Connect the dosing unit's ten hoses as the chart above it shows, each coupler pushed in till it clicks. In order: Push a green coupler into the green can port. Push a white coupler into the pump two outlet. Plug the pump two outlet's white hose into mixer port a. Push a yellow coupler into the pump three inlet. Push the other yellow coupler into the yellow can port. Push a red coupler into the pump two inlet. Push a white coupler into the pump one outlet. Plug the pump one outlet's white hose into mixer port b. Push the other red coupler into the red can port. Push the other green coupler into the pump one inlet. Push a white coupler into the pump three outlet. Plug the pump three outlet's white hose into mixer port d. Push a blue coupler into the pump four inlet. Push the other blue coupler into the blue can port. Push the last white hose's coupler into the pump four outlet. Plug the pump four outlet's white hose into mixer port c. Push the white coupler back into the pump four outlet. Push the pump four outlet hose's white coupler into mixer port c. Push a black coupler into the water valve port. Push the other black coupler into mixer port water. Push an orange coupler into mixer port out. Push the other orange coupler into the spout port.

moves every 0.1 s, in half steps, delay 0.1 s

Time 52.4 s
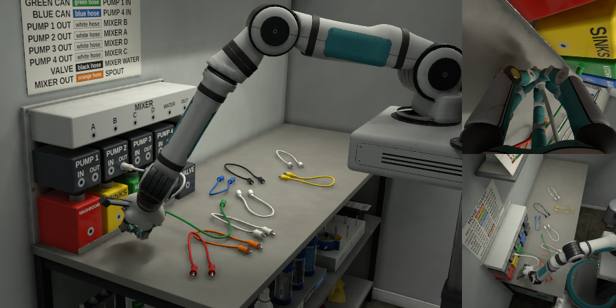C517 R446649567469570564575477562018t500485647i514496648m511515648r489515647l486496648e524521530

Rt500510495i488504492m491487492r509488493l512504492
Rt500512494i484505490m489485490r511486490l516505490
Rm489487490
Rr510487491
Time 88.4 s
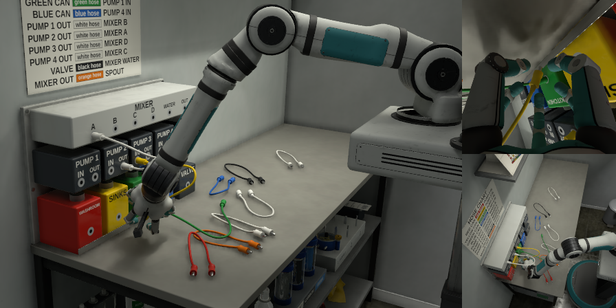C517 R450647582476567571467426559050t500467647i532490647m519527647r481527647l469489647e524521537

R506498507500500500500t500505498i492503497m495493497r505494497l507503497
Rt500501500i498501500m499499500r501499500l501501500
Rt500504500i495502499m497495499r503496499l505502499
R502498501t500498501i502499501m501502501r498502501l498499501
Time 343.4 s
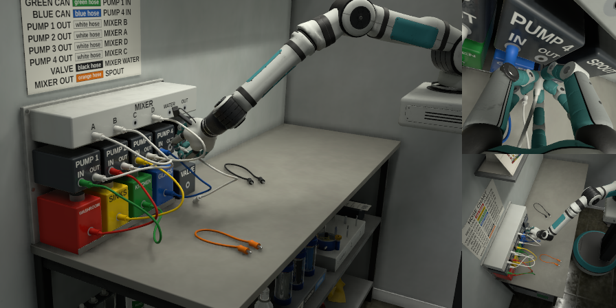C517 R470616631447560560582519553015t500486644i518494645m509510643r488515645l486494643e582516613

R499494502488504487500
R501496503487504489500
R501494503489502490500
R501494503492500493500
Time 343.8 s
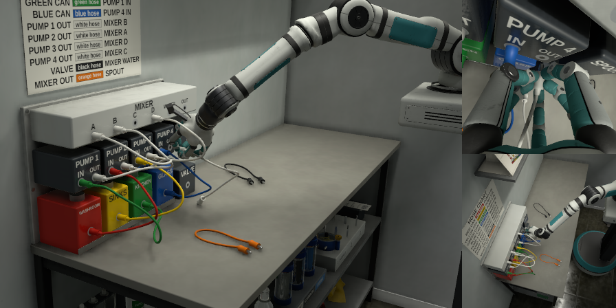C517 R469616631455570556586516549015t500486644i518494645m509510643r488515645l486494643e582516615

R504496501
hold
hold
Rt500507496i486505492m492491493r510486491l511506493
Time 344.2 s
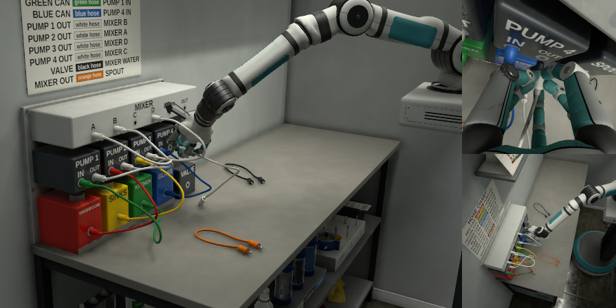C517 R469615631457572554586515549015t500486644i518494645m509510643r488515645l486494643e582516616

R502498501t500505498i489504495m494494496r508490494l508505496
R499498502501500503500t500503499i492503496m496496497r506492495l505504497
R497498503t500502499i494502497m497498498r505493496l504503498
R497498503t500502499i495502497m497498498r505494497l503503498
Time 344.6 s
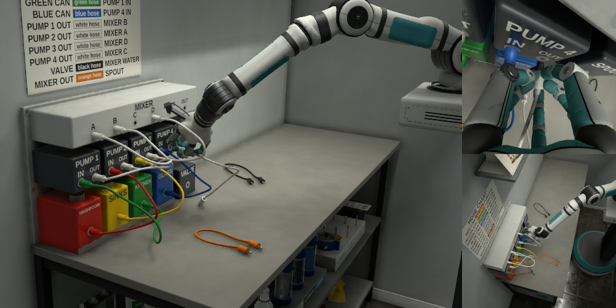C517 R469616631456572554586516549016t500485644i518494645m509511644r488515645l486493644e582516616

R496498505t500501500i496501498m498499499r504495498l502503499
R495498507i497501498m498499500r504496498l501503499
R495498507t500501500m498500500l501502499
R496496505501502503500i497501499r503496498
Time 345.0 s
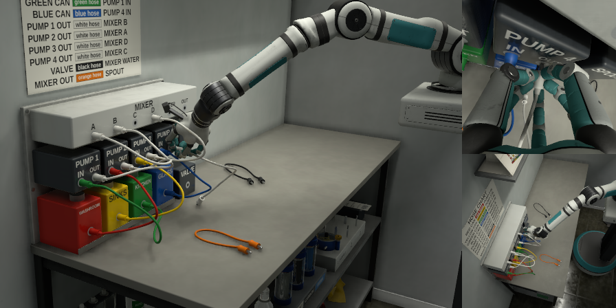C517 R467616632456572554586516549017t500485645i518494645m509512645r488516646l485494645e581518616

R499496504508502514500
R501496504513502522500i497501499m498498499r504495497l502502499
R503494503516502527500r505494497l503502499
R503494503517502530500i498501499
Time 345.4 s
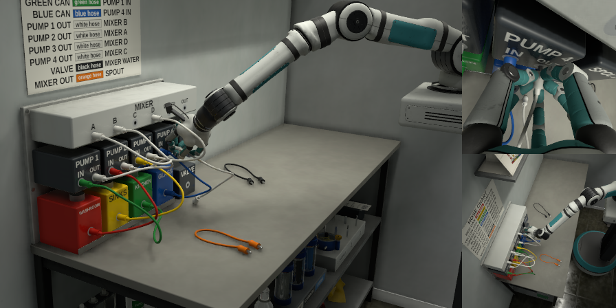C517 R466615632449563559584522549018t500485645i516495645m509512645r487517646l484494645e581519615

R501496504516502531500
R499498504516502531500l504502498
R499498504517504530500t500501500
R499500504515504529500
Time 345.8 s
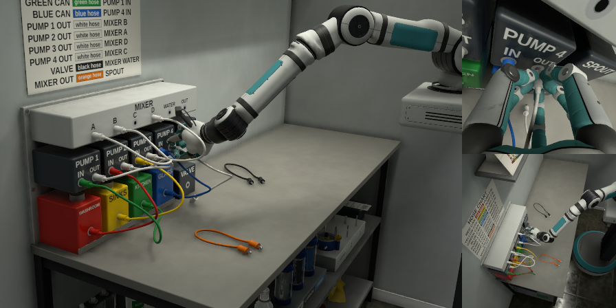C517 R467615632439543566579533552016t500486645i514495644m509511644r488517647l484494645e581522612

R496498505512502519500
Ri499500500m498499499
hold
hold
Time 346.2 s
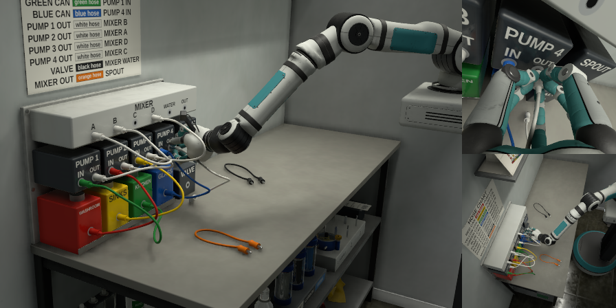C517 R466615632435533568576538553016t500486645i514496644m509511644r489517646l485494645e581527610

hold
R497496508501500503500t500507497i491503495m493492494r509486492l512505494
R502496505500494500500t500515491i480506486m486482485r516476483l523508485
R502496507499492497500t500521485i473509478m480475476r521469473l531511475
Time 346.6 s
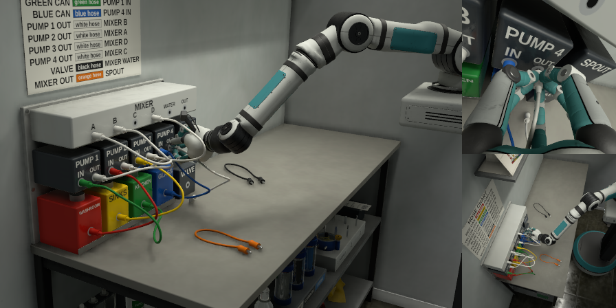C517 R466615632434533567575538555013t500488644i511496643m509510644r490516646l486494645e581526610

R497496508t500521485m480476475r520470473l530512475
R492496510
R490496511m480477476
R489496513
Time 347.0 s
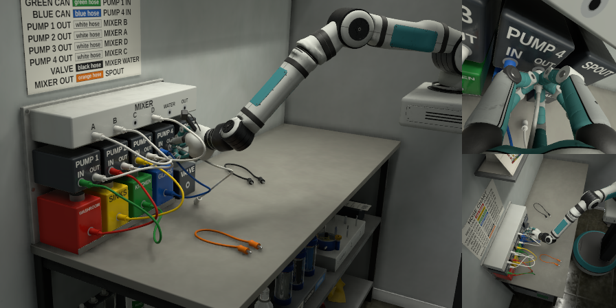C517 R466615632432535565573537557011t500490644i509497641m509508643r491515645l487494644e581524611

R486496514
R484494515
R481494517
R481494517
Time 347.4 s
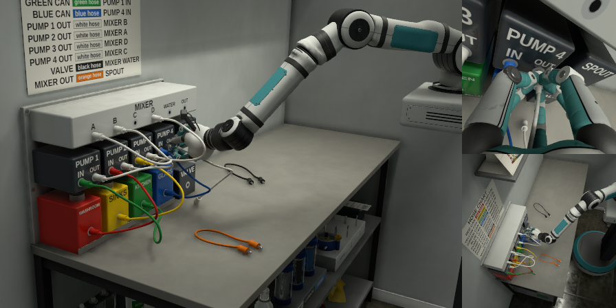C517 R466615632432535565573537557011t500490643i509497641m508509643r491516646l487495644e581524611

R481494517
hold
hold
R483496517502500505500
R488498517506492513500
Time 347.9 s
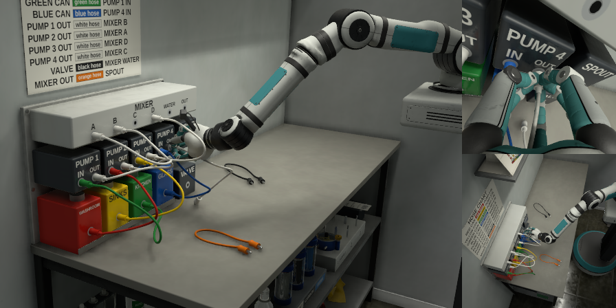C517 R466615632432535564573537557011t500490643i509497641m508509643r491516646l487495644e581524611

R491500518509484516500
R488500521509478516500
R488500521509480516500
R489500513508494518500
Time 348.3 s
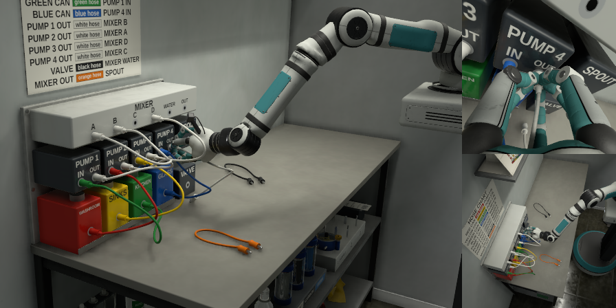C517 R465615633421525556561540568010t500490643i508497641m508508643r491515645l487494644e580523614

R488498510506510513500
R486494508501520503500
R486492510496516492500
R487490512492502486500
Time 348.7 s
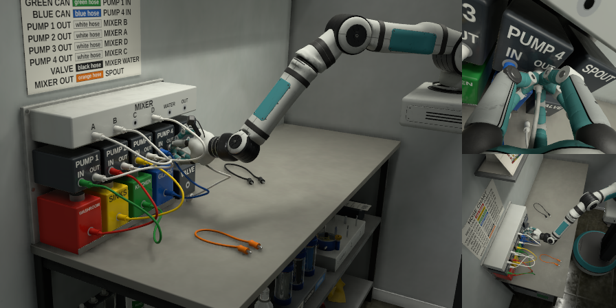C517 R465616633424521562564541565010t500490643i509497641m509508643r492515645l487494644e580528612

R488490515493494489500
R488494515501494503500
R488496515506498513500
hold
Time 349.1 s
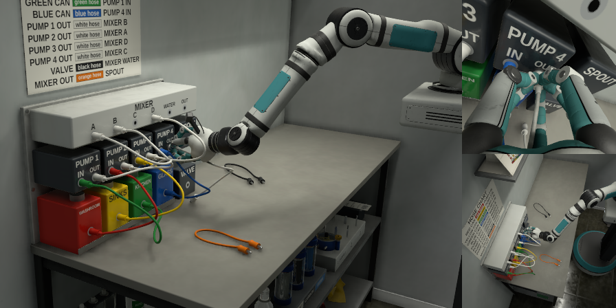C517 R465615633423526558563540567010t500490643i508497641m508508643r492515645l487494644e580523614

R487496512
hold
hold
R498496506t500518487i479507483m482478479r518472476l528511478
R509498499t500507494i490503492m489489489r510482487l516507488
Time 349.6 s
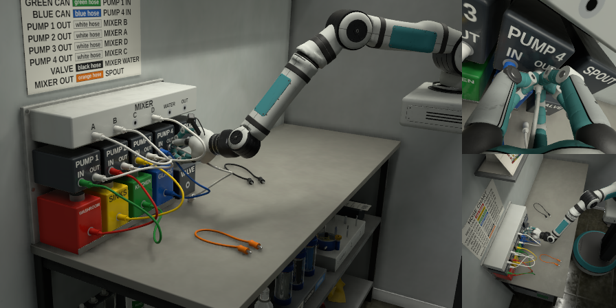C517 R465615633422524558562541567010t500490643i508497641m509508643r492515645l487494644e580525613

R510498497502500501500t500491501i508498502m501506500r498498498l497501499
Rt500483503i517495505m507514503r492507501l486498502
Rt500483504i518495506m508516504r491509502l485498503
R507498498t500490502i512497504r492508502l485499503
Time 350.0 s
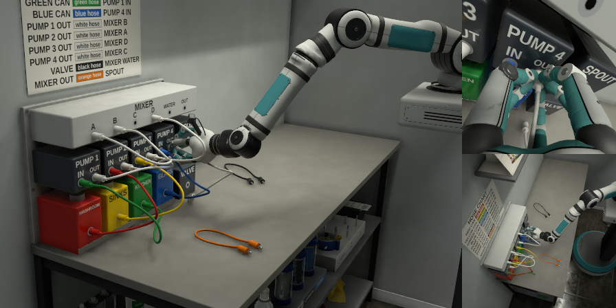C517 R465615633422524558562541567021t500481645i515495643m510513644r489517645l484492644e580524613

Ri505499501m503504501r497503501l486499503
Rl488500502
Rt500501500r501499500
hold
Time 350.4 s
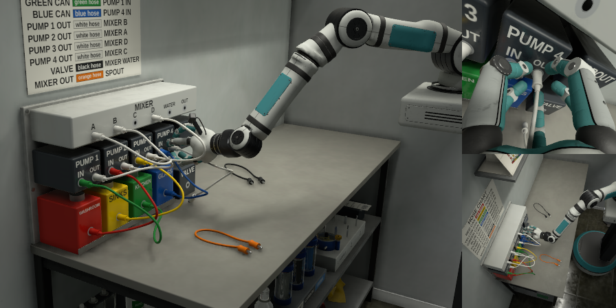C517 R466615633422524558562541567042t500471647i527491647m517523647r482523647l473491647e581524613

Rl495499501
hold
Rl497499501
Rl498499501
hold
Rl499499500
R508496496503496497500t500496500i503499500m502502500r498503500l496498500
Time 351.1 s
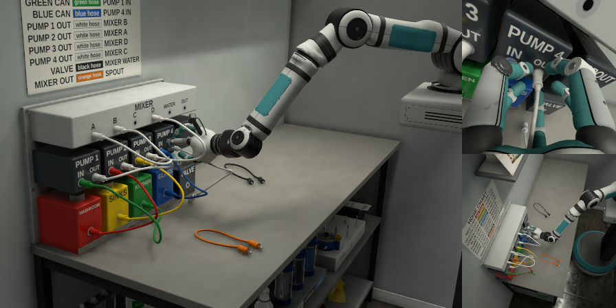C517 R466615633422524558562540567040t500472647i527491647m517523647r483523647l470491647e581524613

R515488495512488491500t500493500i507498500m504505500r496506500l492497500
R523478489522478487500t500493500i507498500m504506500r496506500l489496500
R529468485528468482500l491497499
R534460483534460478500t500498500l494498499
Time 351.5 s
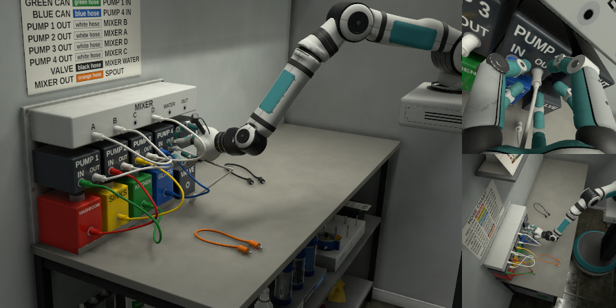C517 R468613631418524553558530576051t500466647i532490647m520527647r480527647l465489647e582518613

R539454480538456478500l500500499
R540452478541454481500l504501500
R539452474540450483500l505501501
R537456469540450485500
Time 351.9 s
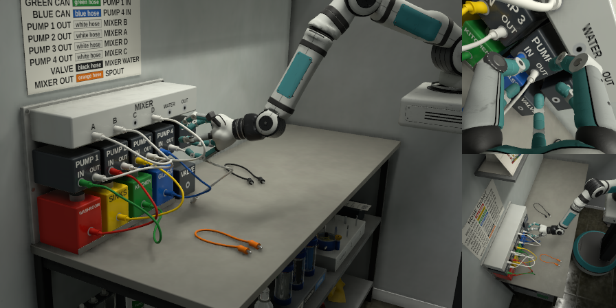C517 R476604625409526531532498595056t500464647i534489647m521529647r479529647l462488646e587502617

R533456463540450489500l502501500
R530458458541448494500
R528458459542448496500
R525462467543448499500
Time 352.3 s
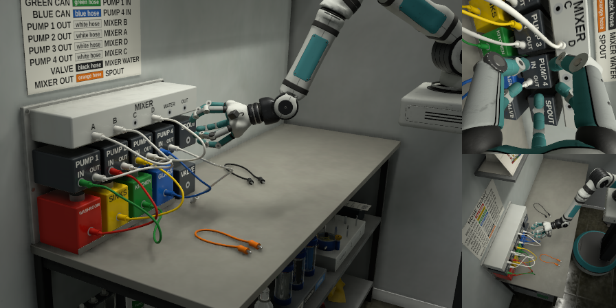C517 R483595616404529503493467594056t500464647i534489647m521529647r479529647l465489647e594489622

R522466476544450501500
R516472491545452504500
R511476506547452505500
R504484525549456505500
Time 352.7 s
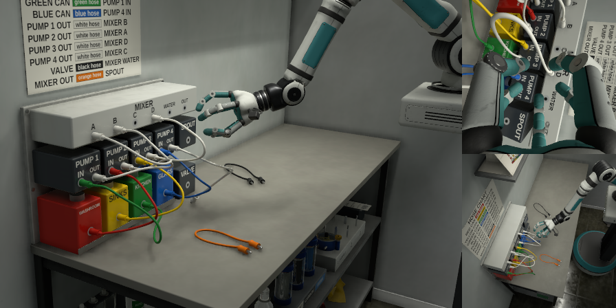C517 R487589610408533478462438569056t500464647i534489647m521529647r479529647l466489646e599481628

R497490544550458508500
R492496557552460510500
R489504566552462510500
R489508566553462511500
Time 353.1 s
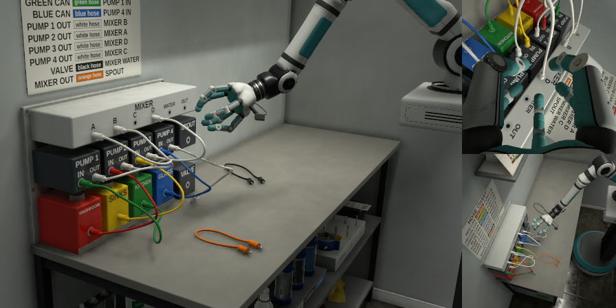C517 R487587618416540464450417525056t500464647i534489647m521529647r479529647l466489646e600480637

R493512561554462509500
R497518556552460508500
R499526551553460507500
R501530545553460507500
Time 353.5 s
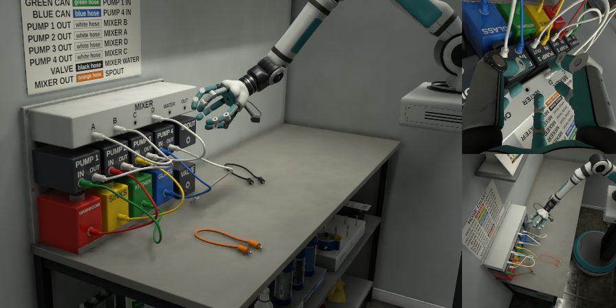C517 R485591631424550458456414475056t500464647i534489647m521529647r479529647l466489646e599482646

R503534539551460506500
R504538536549460505500
R507542532549458505500
R509546527550456503500
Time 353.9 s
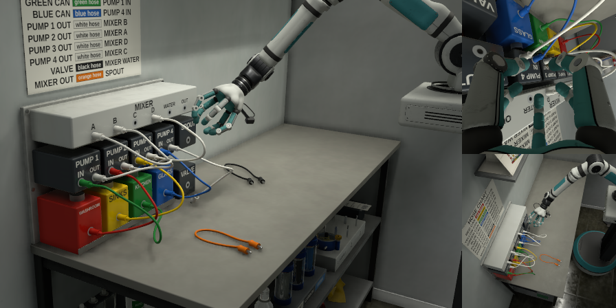C517 R485599640435564459474431433056t500464647i534489647m521529647r479529647l466489646e596487650

R510548525548456503500
R511548523546454502500
R511550523546454502500
R509554522546454502500
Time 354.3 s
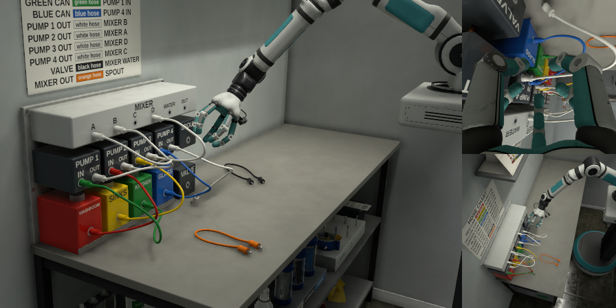C517 R487611646447577464504460408056t500464647i534489647m521529647r479529647l466489646e592492651

R508560518544452501500
R503566510540456502500
R494574500532466501500
R487576489521478501500
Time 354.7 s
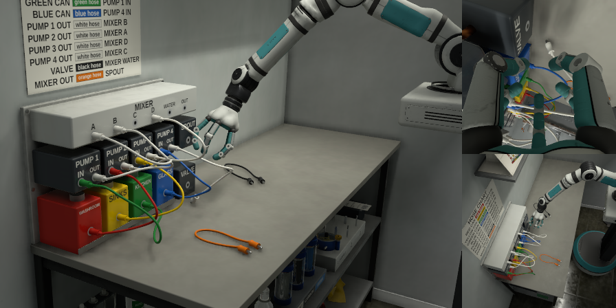C517 R488625650457587474538492408056t500464647i534489647m521529647r479529647l466489646e588500650

R482574479510490502500
R481562476
R486548480
R492528486
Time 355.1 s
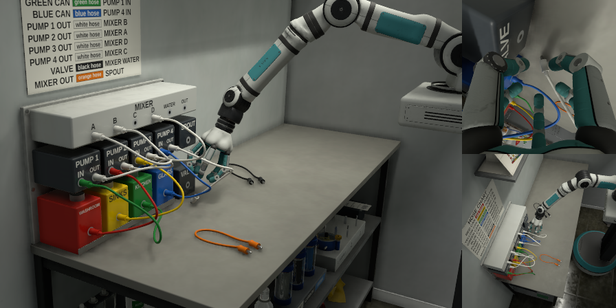C517 R484642646460589479548501412056t500464647i534489647m521529647r479529647l466489646e581514648

R499510496
hold
hold
hold
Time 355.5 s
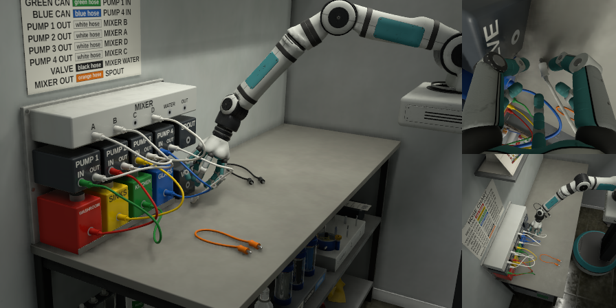C517 R482646644460589479548501412056t500464647i534489647m521529647r479529647l466489646e580518647

R494510498496500494500
R489524496491500488500
R490532492492500486500
R493532485495500490500t500502500i498500500m499499500r502498500l501500500
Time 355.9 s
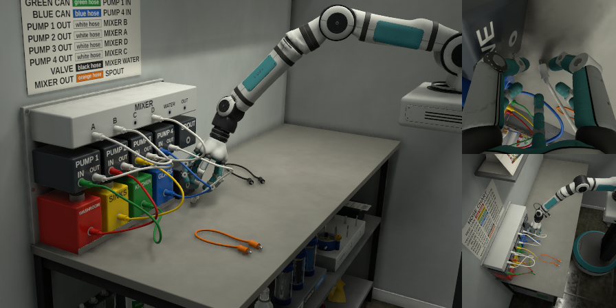C517 R481648644464590476547496412056t500464647i534489647m521529647r479529647l466489646e579524647

R497528478t500505500i495501500m497496500r504496500l504501500
R502522477t500505500r503496500
R503512486i496501500m497496500l504501500
Rt500503499i497501499m498497499r502496499l503501499
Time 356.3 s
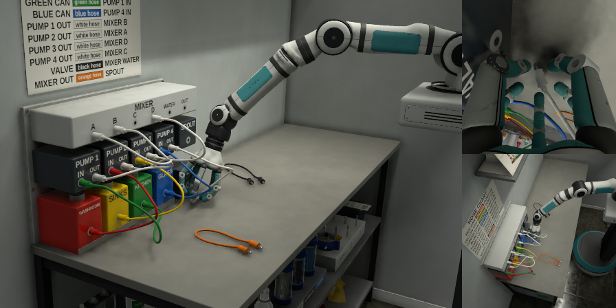C517 R480655640468591474547492412048t500468647i531490647m519526647r482526647l468490646e578532646

Rt500506498i492503497m495493497r505492497l508502497
Rt500502500i499501500m499499500r501499500l501500500
Rt500503501i498501501m498498501r502498501l502501501
Rt500503501i499500502m499499502r502498501l501501502
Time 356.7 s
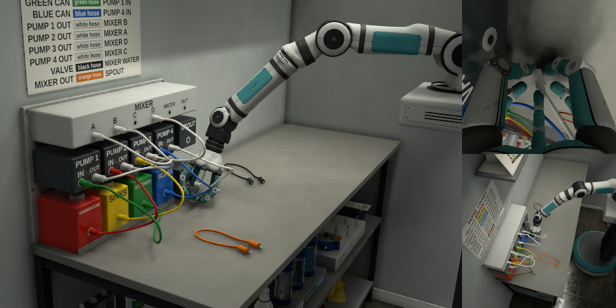C517 R480656639468591474547492412037t500473646i525492645m515521645r485520645l474491645e578533645

Rt500504501i497501501m498497501l503501501
Rt500505500i495501500m497496500r503496500l504501500
Rt500505500i494502500m497495500r503496500l505502500
Rt500506500i494502500m497495500r503496500l505502500
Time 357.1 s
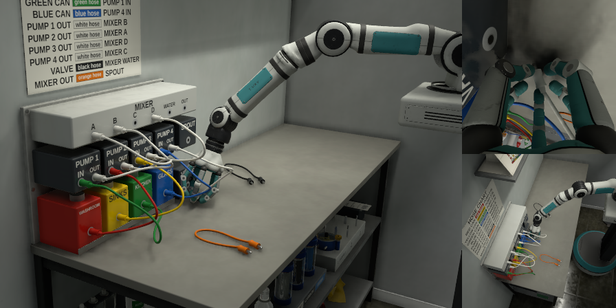C517 R480656639468591474547492412031t500477647i523492647m514520647r487519647l475492647e578533645

Rt500505500i495502500m497495500r503496500l505502500
Rt500501500i494502500m496495500r500499500l505501500
Ri494502499m499499499l505501500
Rt500500499i494502500l506502500
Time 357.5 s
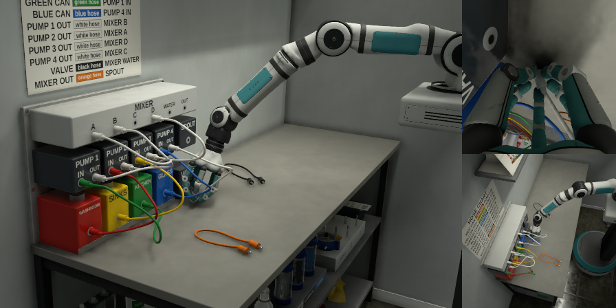C517 R480656639468591474547492412023t500481648i517495647m512516648r488516648l481494647e578533645

Ri499500499r501500499l506502499
Rl506502499
Rt500501499i497501498m498498499r503498499l502501499
Rt500505497i490503496m495493496r506493496l507502496
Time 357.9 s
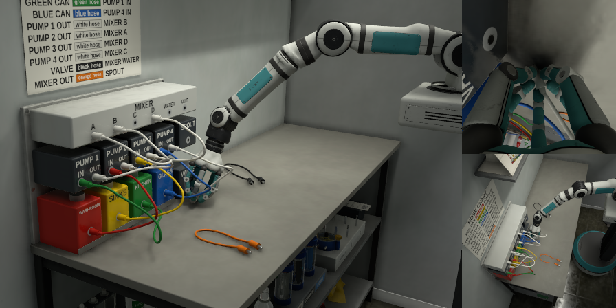C517 R480656639468591474547492412024t500481647i515495647m512516647r487517647l486496647e578533645

Rt500509496i486505493m492490494r508489494l511503493
Rl511504493
Rt500505498i487505493r508490494l512504493
Ri486505492m492492494
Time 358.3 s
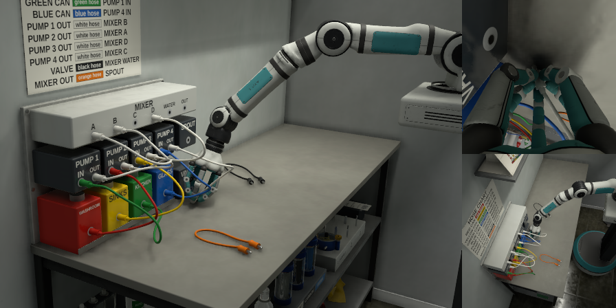C517 R480656639468591474547492412018t500485645i513495647m511513646r488515647l487496646e578533645

Rr509490493l512504493
hold
R506496500t500507496i483506489m490489492r511488491l515506490
R519484501t500512493i476508483m485483486r515482485l522508484
